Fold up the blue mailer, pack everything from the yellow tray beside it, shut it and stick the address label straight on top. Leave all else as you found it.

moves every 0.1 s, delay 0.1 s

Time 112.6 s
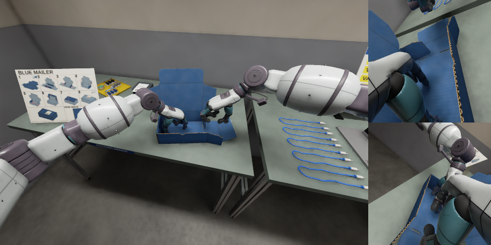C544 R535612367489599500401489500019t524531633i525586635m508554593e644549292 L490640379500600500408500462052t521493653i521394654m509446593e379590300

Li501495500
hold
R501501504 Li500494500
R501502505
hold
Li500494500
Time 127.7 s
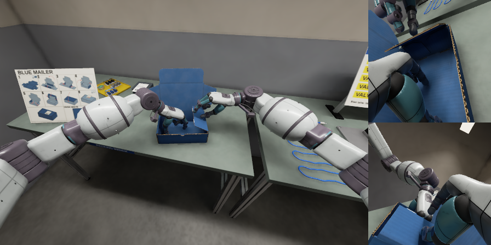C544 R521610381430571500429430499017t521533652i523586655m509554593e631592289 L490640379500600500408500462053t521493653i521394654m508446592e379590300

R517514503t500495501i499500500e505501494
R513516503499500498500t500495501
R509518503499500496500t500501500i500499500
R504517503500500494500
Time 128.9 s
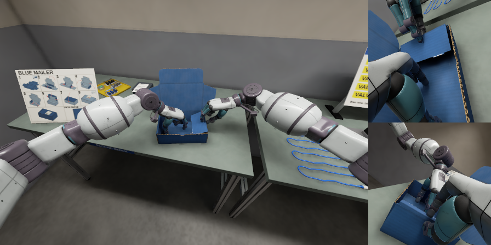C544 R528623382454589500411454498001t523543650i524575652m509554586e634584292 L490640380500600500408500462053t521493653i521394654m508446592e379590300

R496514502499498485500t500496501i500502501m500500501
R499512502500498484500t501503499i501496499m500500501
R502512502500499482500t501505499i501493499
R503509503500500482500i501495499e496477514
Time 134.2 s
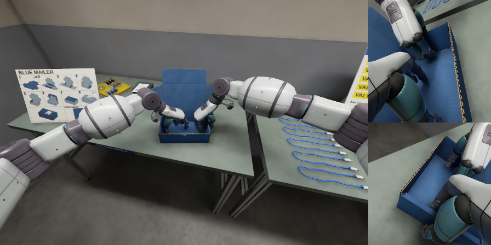C544 R530638381525597500403525496009t522537653i524577654m508555598e623565310 L490641380499600500407499462051t522487653i522385654m508446592e380590301

R502502503500501494500i499502501m500495497
R502501503500501495500t500502500i499503501m500499495
R501501503t500505500m500501495
R501502502500501500500i500501500m500503497
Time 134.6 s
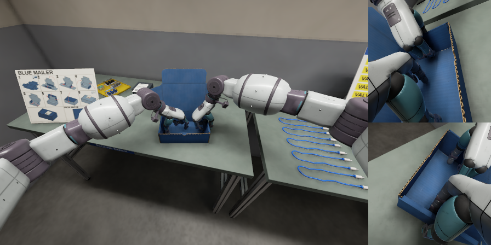C544 R530637381534594500406534497006t522539653i523579655m508552595e619562313 L490641380499600500407499462052t522488653i522386654m508446592e380590301

Rt500505500m500502499
Rt500504500
Rt500500499i500498500
Rt500503499i501494499m500500499
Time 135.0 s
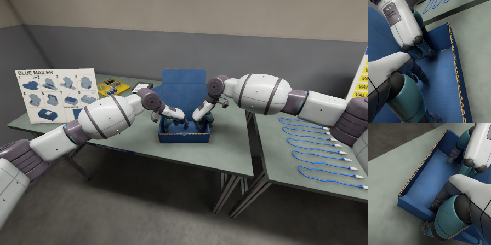C544 R530637381534594500406534498003t522543653i523580655m508554593e619562313 L490641380499600500407499462052t521488653i522387654m508446592e379590301

Rt500507497i501490497m500499496
Rt501509497i502489497
Rt501509498i501493498m500500496
Rt501508498m500500496
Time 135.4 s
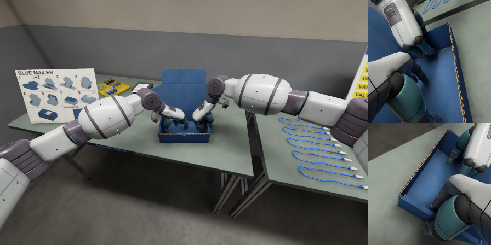C544 R530637381533594500406533498000t522545652i524573653m508554590e619562313 L490641380499600500407499462052t522488653i522386654m508446592e379590301

Rm500500496
Rt501509497m500500496 L496518501
Rm500500496 L499513501499500503500
L501506502t500499501i500511501
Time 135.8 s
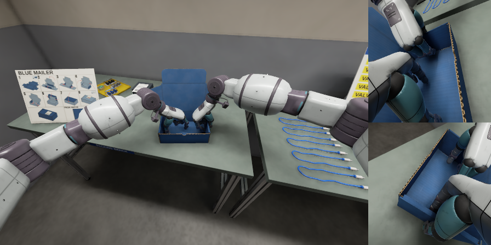C544 R530637381533594500406533497000t522545652i524573653m508555586e619562313 L490641380499600500407499462052t522488653i522387654m508446592e379590301

Rt501508498m500500496 L502498502t500494500i500514501m500500498
L503487502499501502500t501489500i501516501m500500496
Rt501509497m500500496 L503472500i501511500
Ri500497499 L503466498t500490499i501510499m500500496
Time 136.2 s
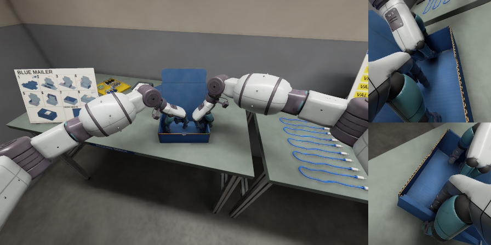C544 R530637381534594499406534497000t522545652i524572653m508556582e619562312 L492634379498600499407498463036t522481653i522403655m508446588e381588302

Rm500500497 L502479498t499502500i499501500m500500505
Lt499501500i499501500
Li499500500m500500505
R500500501t501509498 L500499500i500501500
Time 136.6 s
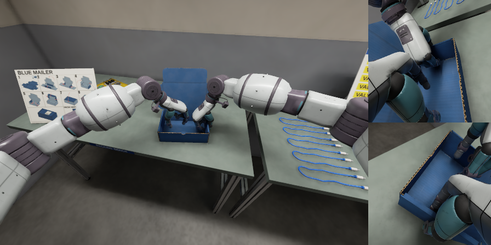C544 R530637381534594499406534497000t522545652i524573653m508556580e619562312 L492629379497600499407497463034t521480653i522406655m509446592e381586303

R500498500 L504486495500499500500t500499500i500502500
R499496500501500500500 L509472490501498499500t501495500i501505500m500500499
R499495499 L512465487501497499500t500499500i500501500m500500501
R499495499501500500500 L512468486501497499500t500499500i500499500
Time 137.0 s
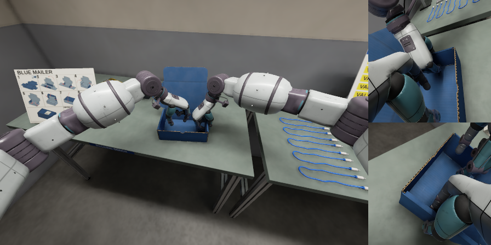C544 R530635381534594500406534498000t523546653i524573654m508556580e619561312 L495618376498600500408498461029t522477653i522409655m509446592e380583304

R499497500 L514480487503493498500m500500501
L516495487505488497500
Rt499508497 L517502487506485496500
L517502487507485495500
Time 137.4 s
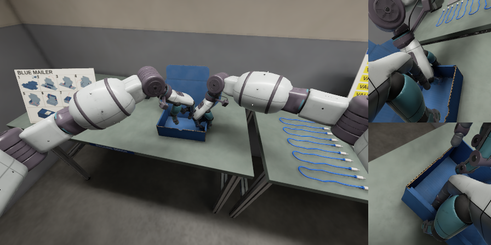C544 R530635381534594501406534498000t524546653i524574654m508556579e619561312 L502613370501600507416505446030t521478653i522407655m509446593e380584303

L517502486508485495500e501514494
L518503485508485496500i499497500e506516495
L518503486507486496500i499495500
L518503487507486496500i499494500
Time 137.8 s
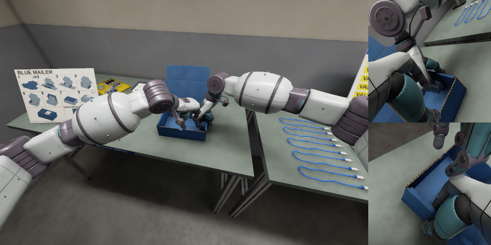C544 R530635381534594501406534498000t524546652i524574654m508556579e619561312 L510613365506598519430517430030t521478653i522409654m509446593e382591301

L518504487507485496500
L518503487508485496500i500499500
L517503487507485497500i500501500
L517504488506486497500
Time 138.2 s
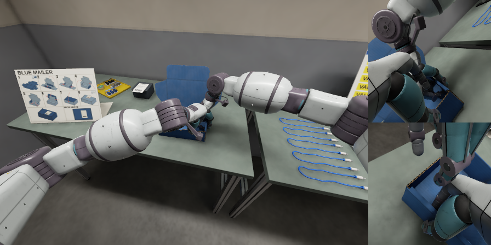C544 R530635381534594501406534498000t524546652i524574654m508556579e619561312 L516614360507596529447528420031t521478653i521405654m509446593e388600300

L516506492506489498500e524519501
Rt498508497 L515508495504493499500i500501500e520514502
L513510499502496500500e516511501
L512512502501498500500e513508500
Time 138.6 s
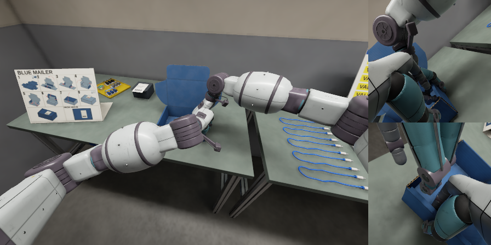C544 R530635381534594501406534498000t523546652i524574654m508556579e619561312 L523616357506593535460535415031t521478653i521406654m509446593e398608300

L511513503e511507500
L510513503e509506500
L507509502
hold
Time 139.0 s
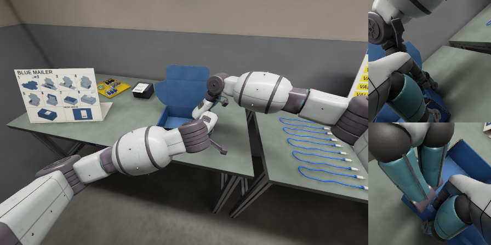C544 R529635381534594501406534498000t523546652i524573654m508556579e619561312 L528621359505593536460535415031t521478653i522406654m509446593e404612300

hold
hold
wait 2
R500500498 L500500499
R499499497
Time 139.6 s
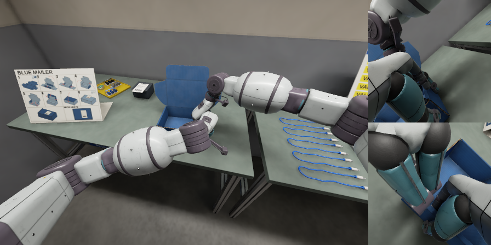C544 R530635381534594501406534498000t523546652i524573654m508556579e619561312 L528622359505593536460535415031t521478653i522406654m509446593e404612300

L500499499
hold
hold
hold
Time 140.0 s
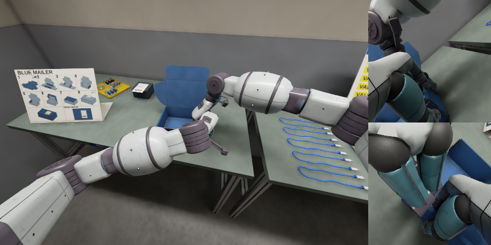C544 R529634380534594501406534498000t523546652i524573654m508556579e620561312 L528621359505593536460535415031t521478653i522406654m509446593e404612300

L494500501
L489500502
L488501502
L489502502
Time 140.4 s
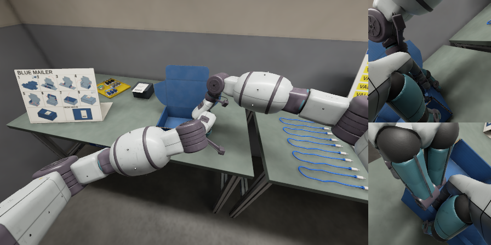C544 R529634380534594501406534498000t523546652i524573654m508556579e620561312 L525621359505593536460535415031t521478653i522406654m509446593e402611299

L494504501
L498506500
Rt498508498i501495499 L499508500
L499508501
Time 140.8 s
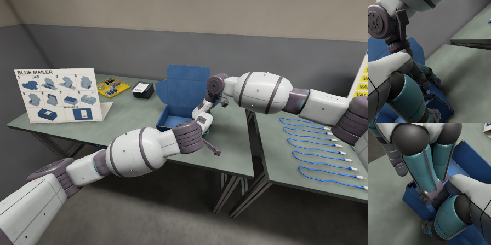C544 R529635380534594501406534498000t523546652i524575654m508556579e620561312 L523622359506593537460536415031t521478653i522406654m509446593e399612297

Ri501493498 L499509501i500502500
L499510501
L499511501i500502501e499500500
L499512501
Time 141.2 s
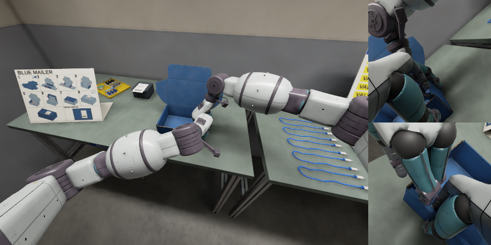C544 R529635380534594501406534498000t521547652i524576654m508556579e620561312 L523624359506592538460537416032t521478653i521403655m509446593e398612296

L499513501
L499514501i501506500
Li501508500
Li501509499
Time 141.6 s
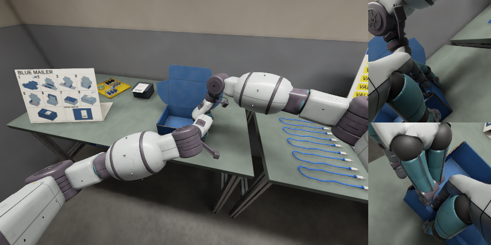C544 R529635380534594501406534498000t521546652i524576655m508556579e620561312 L523625360507592539461538416033t521478653i521402655m509446593e398613296

Li501510499
Li501511499
Li501511499
Li501512499
Li502513499
R500499501 L501512501i502514499
R500501501t501508498i501491498
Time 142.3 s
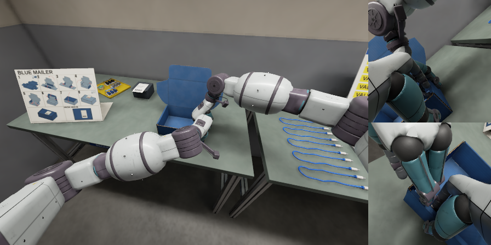C544 R529635380534594501406534498000t521546652i524576654m508556579e620561312 L523625360507592539461539417033t521478653i521403655m509446593e398613296

R500502500 L502512501i502515499
R500503500 L503513501i502516498
R500505501 L503514501
R500505501 L502515500i502516498
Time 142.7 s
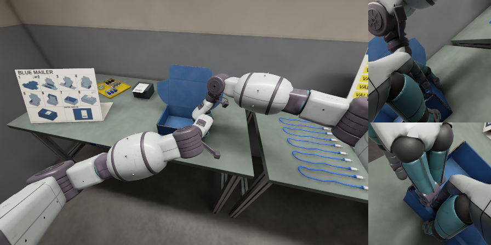C544 R529635381533594501406533498000t521546653i524575655m508556579e620562312 L524625360507592540462539416032t521478653i521404655m509446593e399613296

R500505501 L502516500i502516498
R500506501 L502517500i502517498
L502518500
Li503518498
